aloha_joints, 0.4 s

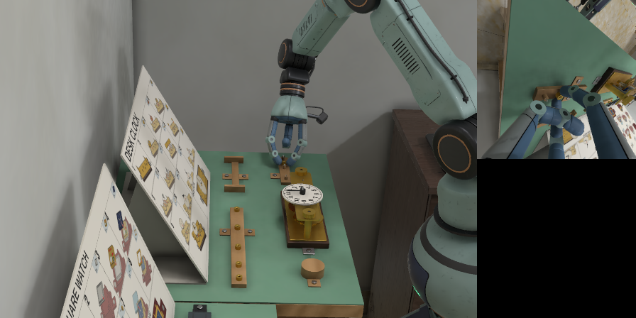R joints 54 34 100 35 70 -157, 302 -277 819, 10 55 -83, 14 82 56, 23, tips 0 29 102, 13 8 149, -13 7 149. Torso joints 166. Base. Camera 470 1387 1687, -3 -89 -46, -100 2 4
[0.935, 0.597, 1.743, 0.605, 1.223, -2.732, 0.16, 0.000, 0.029, 0.102, 0.013, 0.008, 0.149, -0.013, 0.007, 0.149, 0.166, 0.000, 0.000, 0.000]

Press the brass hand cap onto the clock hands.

[0.935, 0.597, 1.739, 0.604, 1.227, -2.730, 0.05, 0.000, 0.029, 0.102, 0.009, 0.006, 0.148, -0.008, 0.005, 0.147, 0.166, 0.000, 0.000, 0.000]
